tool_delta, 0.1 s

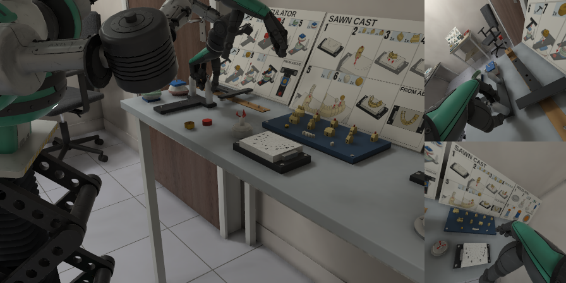R 79 188 920, 0 100 0, 100 0 8, 96, tips 15 -12 123, 21 106 124, 4 106 125, -13 107 122, -28 104 102. L -28 361 1276, -1 100 0, 67 0 -74, 27, tips 15 -26 124, 24 -67 125, 6 -68 126, -10 -40 66, -21 -39 59. Base. Camera 428, -2 39 92, 100 5 0

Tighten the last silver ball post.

Rt500500500 L501500499499500501494t500496500i500504500m500505500r500500500l501500499 B500500500
